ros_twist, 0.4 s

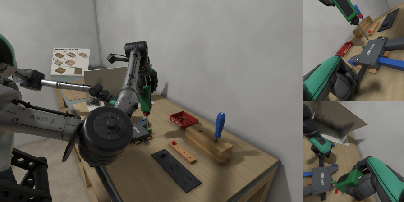R 540 -25 238, 8 -5 -100, 67 74 2, 36, tips 20 21 124, 20 72 126, 4 71 126, -13 68 120, -27 66 109. L 517 132 41, 22 -17 -96, -76 59 -28, 0, tips 21 -44 80, 17 -50 125, 7 -43 74, -10 -40 66, -23 -38 59. Base. Camera 190 -629 508, 49 77 -40, 84 -53 0

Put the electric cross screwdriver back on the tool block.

right_twist: {linear: {x: 0.001, y: -0.002, z: 0.003}, angular: {x: 0.00, y: 0.00, z: 0.20}}
right_gripper: {position: 0.021}
right_thumb: {thumb_x: -0.003, thumb_y: 0.002, thumb_z: 0.000}
right_index: {index_x: 0.000, index_y: 0.000, index_z: 0.000}
right_middle: {middle_x: 0.000, middle_y: 0.000, middle_z: 0.000}
right_ring: {ring_x: 0.000, ring_y: 0.000, ring_z: 0.000}
right_little: {little_x: 0.000, little_y: 0.000, little_z: 0.000}
left_twist: {linear: {x: 0.000, y: 0.000, z: 0.000}, angular: {x: 0.00, y: 0.00, z: 0.00}}
left_gripper: {position: 0.000}
left_thumb: {thumb_x: 0.000, thumb_y: 0.000, thumb_z: 0.000}
left_index: {index_x: 0.000, index_y: 0.000, index_z: 0.000}
left_middle: {middle_x: 0.000, middle_y: 0.000, middle_z: 0.000}
left_ring: {ring_x: 0.000, ring_y: 0.000, ring_z: 0.000}
left_little: {little_x: 0.000, little_y: 0.000, little_z: 0.000}
cmd_vel: {linear: {x: 0.000, y: 0.000}, angular: {z: 0.000}}
